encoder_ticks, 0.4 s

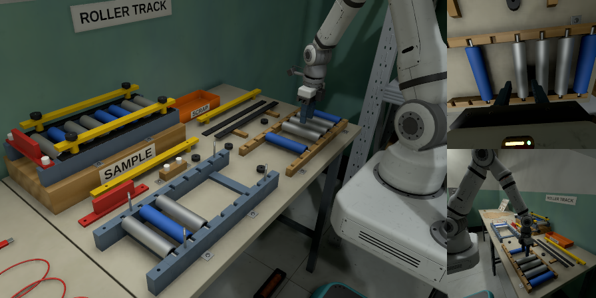R joints 25 27 124 1 29 -28, 448 -180 82, 1 0 -100, 4 -100 0, 42. Torso joints 539. Base. Camera -51 850 622, 55 -65 -52, -75 -66 2
2332,2351,3461,2055,2376,1730,42,539,0,0,2048

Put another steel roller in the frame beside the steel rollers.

2331,2399,3463,2056,2327,1730,42,539,0,0,2048
